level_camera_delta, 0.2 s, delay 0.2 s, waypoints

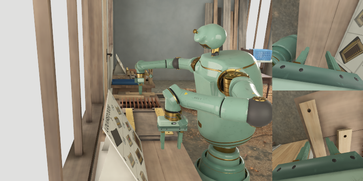R 44 520 1836, 1 100 -1, 7 -1 -100, 54. L 149 469 868, 0 100 0, -100 0 -7, 56. Base. Camera 553, 1 27 96, 100 -2 0

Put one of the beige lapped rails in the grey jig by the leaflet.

R500513500501500500500 L500500500500500500500 B500501500
